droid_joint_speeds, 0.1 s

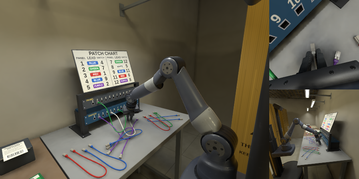R joints 2 41 78 -21 38 43, 644 -66 865, 40 -24 -89, -50 -86 1, 16. Torso joints 404. Base. Camera -25 585 1298, 66 -71 -22, -74 -68 -3

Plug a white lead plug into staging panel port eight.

[0.00, 0.00, 0.00, 0.00, 0.00, 0.00, 1.00, 0.000, 0.000, 0.000, 0.00]
